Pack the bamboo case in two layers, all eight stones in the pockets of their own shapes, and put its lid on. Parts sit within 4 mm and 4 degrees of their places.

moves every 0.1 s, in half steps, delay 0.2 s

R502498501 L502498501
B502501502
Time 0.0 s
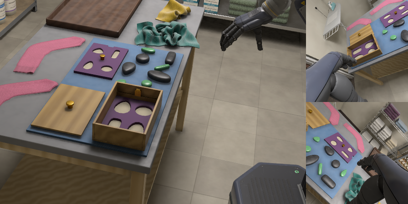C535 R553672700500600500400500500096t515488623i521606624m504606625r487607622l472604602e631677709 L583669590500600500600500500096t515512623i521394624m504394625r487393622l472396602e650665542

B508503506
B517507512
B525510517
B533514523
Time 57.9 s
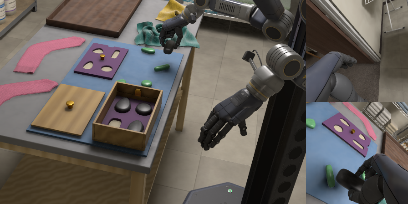C535 R532723683500600501402500521019t515523624i515571625m507545563r490542556l478542551e626674644 L559680488500600500593500537096t515512623i521394624m504394625r487393622l472396602e647671506

R460486400499500502500
R460494400
R460498400
R461500398
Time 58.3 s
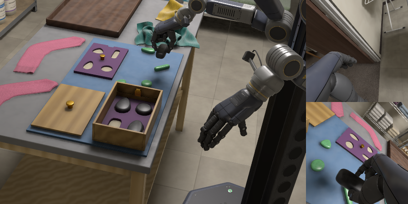C535 R523719662500600501402500521019t515523624i515571625m507545563r490542556l478542551e625674642 L559680487500600500593500537096t515512623i521394624m504394625r487393622l472396602e647671506

R461500398
R461500398
R461498398
R461498398
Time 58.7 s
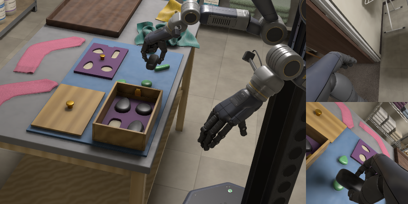C535 R514719639500600501402500521019t515523624i515571625m507545563r490542556l478542551e617679644 L559680487500600500593500537096t515512623i521394624m504394625r487393622l472396602e647671506

R460498400
R462500401
R463498399
R463498399
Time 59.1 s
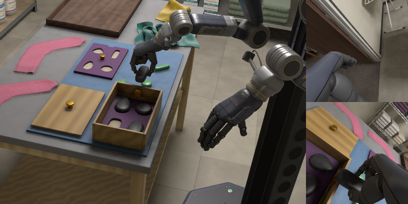C535 R505720616500600501402500521019t515523624i515571625m507545563r490542556l478542551e600686646 L559680487500600500593500537096t515512623i521394624m504394625r487393622l472396602e647671506

R460498400
R460500400
R462500401
R463502404
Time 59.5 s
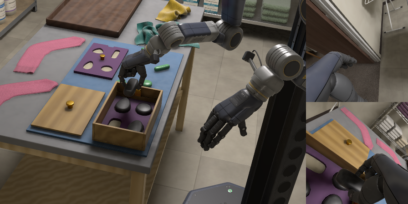C535 R496720594500600501402500521019t515523624i515571625m507545563r490542556l478542551e575688645 L559680487500600500593500537096t515512623i521394624m504394625r487393622l472396602e647671506

R466504412
R474506428
R482508452
R491508476
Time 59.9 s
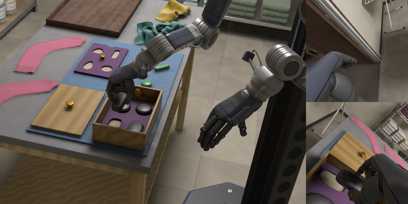C535 R489721574500600501402500521019t515523624i515571625m507545563r490542556l478542551e556683635 L559680487500600500593500537096t515512623i521394624m504394625r487393622l472396602e647672506

hold
R500498500497500501500
hold
R501498503
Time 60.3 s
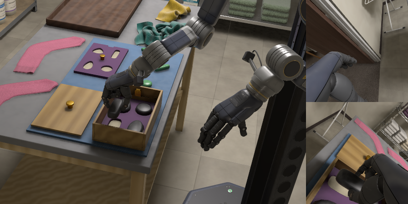C535 R487723571500600500402500521019t515523624i515571625m507545563r490542556l478542551e554682633 L559680487500600500593500537096t515512623i521394624m504394625r487393622l472396602e647672506

hold
hold
R502496505
hold
hold
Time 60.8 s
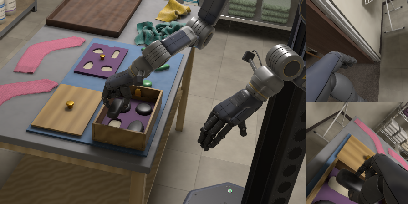C535 R487722571500600500402500521019t515523624i515571625m507545563r490542556l478542551e554682633 L559680487500600500593500537096t515512623i521394624m504394625r487393622l472396602e647672506

hold
R503510503
R503524503
R503540503500502500500
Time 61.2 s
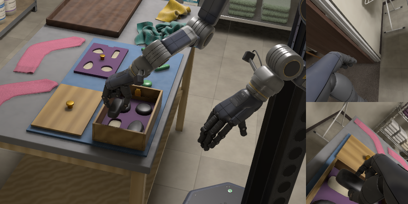C535 R487723571500600500402500521019t515523624i515571625m507545563r490542556l478542551e554682634 L559680487500600500593500537096t515512623i521394624m504394625r487393622l472396602e647672506

R503548503
R503550503
R501546503
R501534503
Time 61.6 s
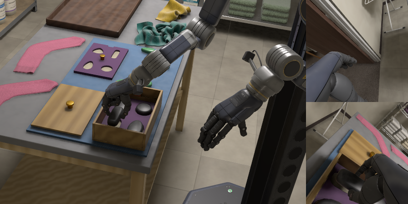C535 R488734571500600500402500522019t515523624i515571625m507545563r490542556l478542551e556683634 L559680487500600500593500537096t515512623i521394624m504394625r487393622l472396602e647672506

R501522503500500500500t501512498i501488498
Rt500504499i500496499
Rt500499500i500501500
Rt500498500i500502500
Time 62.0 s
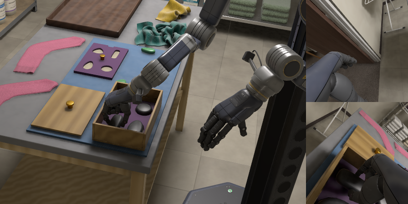C535 R488739572500600500402500522020t515523624i515571625m507545563r490542556l478542551e556683633 L559680487500600500593500537096t515512623i521394624m504394625r487393622l472396602e647672506

Rt500498500
hold
R501500503t500498500m500500501r500500501l500500501
hold
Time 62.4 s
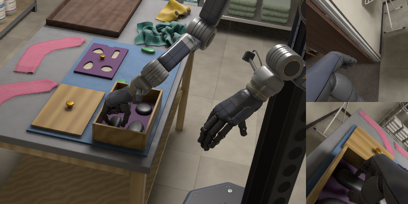C535 R488739571500600500402500522024t515520624i515574625m507545564r490542556l478542551e556683633 L559680487500600500593500537096t515512623i521394624m504394625r487393622l472396602e647672506

hold
R501498503501500512500i501500500
R500498504505500522500
R501496503505500527500m500499502r500499502l500499501
R499496502506500525500i500501500m500499505r500498504l501497503
R499498502504500515500m500500506r500499503l501499503
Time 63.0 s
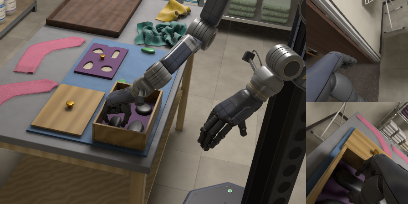C535 R487739572489599503403489522024t515520624i515573625m506545564r490542557l478542552e558684634 L559680487500600500593500537096t515512623i521394624m504394625r487393622l472396602e647672506

Rt500499500m500500506r500500502l501498504
Rm500500504r500500502
Rm500500503l501499503
R501496503m500500502r500500502
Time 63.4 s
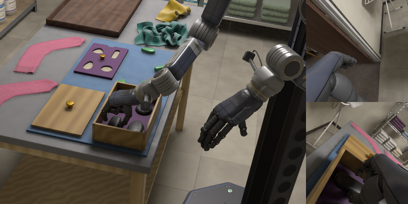C535 R486738572480598505405479522025t515519624i515574625m506544571r490541561l478539556e558684634 L559680487500600500593500537096t515512623i521394624m504394625r487393622l472396602e647671506

R503484503498500495500r500500502l500500502
R503470503497500488500r500500502
R502454501496500480500r500500502
R502442501493500477500m500500501r500500502
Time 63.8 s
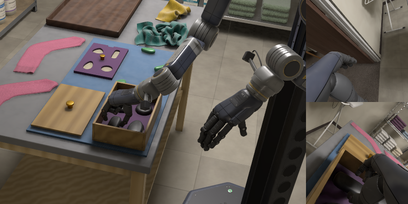C535 R487736572483598504404482522025t514519624i515574625m506544574r490541563l479539558e558684634 L559680487500600500593500537096t515512623i521394624m504394625r487393622l472396602e647671506

R502450501494500480500l501500501
R504466502498500486500
R501482503499500493500
R501494503
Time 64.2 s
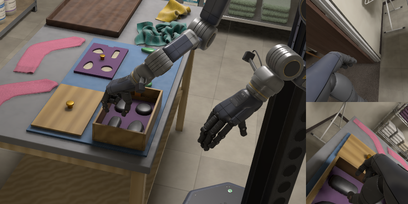C535 R487726572498600500403498522025t514519624i515574625m506544574r490541566l479539559e555683633 L559680487500600500593500537096t515512623i521394624m504394625r487393622l472396602e647672506

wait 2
Rt501499501i500502501
Rt500493502i501510502m499501512
Rt500482502i504517502m498509532
Rt500475499i505525499m499537546
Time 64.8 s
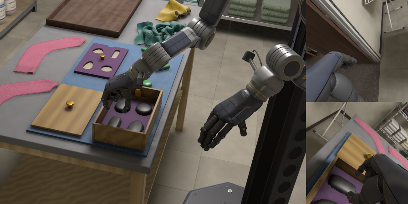C535 R488725572500600500402500522027t515518625i515576626m506544575r490541566l479539560e555683633 L559680487500600500593500537096t515512623i521394624m504394625r487393622l472396602e647672506

Rt501477497i506521497m501559536
Ri505513497m502545517
Rm501527502
R501498503m500511500
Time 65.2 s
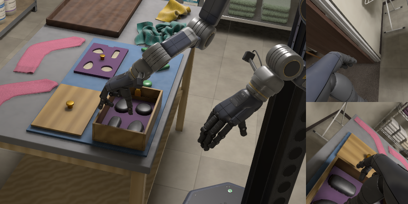C535 R488725572500600500402500522089t515491624i521603625m505589625r490541566l479539560e555683633 L559680487500600500593500537096t515512623i521394624m504394625r487393622l472396602e647672506

Rm500507500
R499494511t500508501i500491501m500488500
R497488525t500511501i500488501m500488500
R493486549t499515501i500488501m500489500
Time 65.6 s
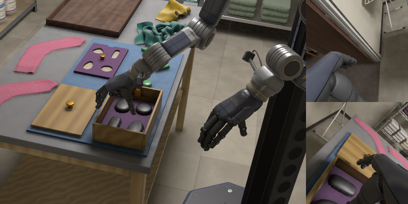C535 R488725572500600500402500522096t516488623i524606624m506605625r490541566l479539560e555683634 L559680487500600500593500537096t515512623i521394624m504394625r487393622l472396602e647672506

R486488577t499513500i500489500m500488500
R483492598t500512500i500489500m500488500
R481494608t500513500i500490500m500488500
R481496612t500512500i500489500m500488500
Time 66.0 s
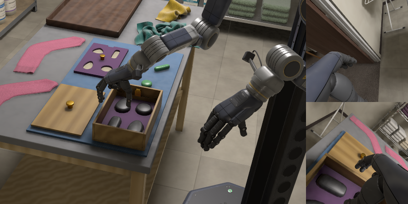C535 R485722584500600500402500522068t515505624i523589626m506587626r490541566l479539560e563686640 L559680487500600500593500537096t515512623i521394624m504394625r487393622l472396602e647672506

R480498614t500511500i500488500m500495500
R480500614t500502500i500495500m500494500
R479500612t500502500i500495500
R479500612t500499500i500498500m500499500
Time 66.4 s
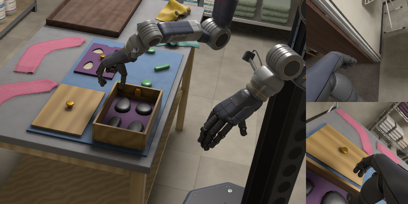C535 R481722609500600500402500522041t515519624i523575626m506576626r490541566l479539560e573688645 L559680487500600500593500537096t515512623i521394624m504394625r487393622l472396602e647671506

R481500612t500507499i500495499m500497499r500500499l500500499
R480498614t500502500i500498500m500498500r500499500l500501500
R480498614t500507499i500496499m500495499r500500499l500500499
R481500612t500499500i500502500m500501500r500500501l500500501
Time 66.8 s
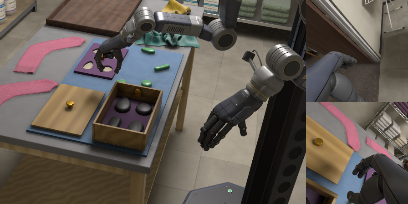C535 R476722633500600500402500522034t515522624i523571625m506572625r490541565l479539559e577688645 L559680487500600500593500537096t515512623i521394624m504394625r487393622l472396602e647671506

R479502612i500502500e477496516
R479504612e472496522
R480508614
R484514607
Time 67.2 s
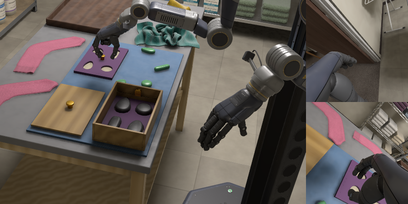C535 R471722658500600500402500522034t515522624i523571625m506572625r490540566l479539560e572687648 L559680487500600500593500537096t515512623i521394624m504394625r487393622l472396602e647671506

R484522596
R488528574
R493528543
R499522517l500500499
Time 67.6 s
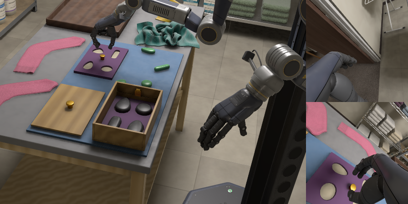C535 R468726680500600500402500522035t515522624i523572625m506572625r490540566l479539560e566686653 L559680488500600500593500537096t515512623i521394624m504394625r487393622l472396602e647672506

hold
R502500501
hold
hold
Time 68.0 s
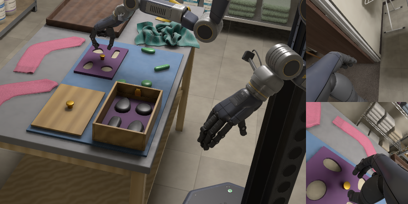C535 R467730684500600500402500522035t515522624i523572625m506572625r490540566l478539559e565686654 L559680488500600500593500537096t515512623i521394624m504394625r487393622l472396602e647671506

hold
hold
R503498497500498500500
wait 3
R502512501
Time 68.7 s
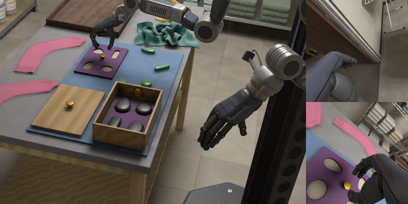C535 R467730683500600500402500521035t515522624i523572625m506572625r490540566l478539559e565686653 L559680488500600500593500537096t515512623i521394624m504394625r487393622l472396602e647671506

R502528501
R502540501
R502544501t500504500i500496500m500496500
R502538501t500511500i500489500m500488500
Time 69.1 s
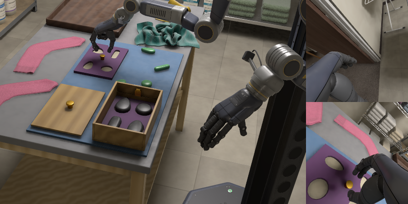C535 R467735684500600500402500521035t515522624i523572625m506572625r490540566l478539559e566686653 L559680488500600500593500537096t515512623i521394624m504394625r487393622l472396602e647672506

R502526501500502500500t500511500i500488500
R502512501t500510500i500492500m500490500
Rt500503500i500495500
Rt500501499i500498499m500499499
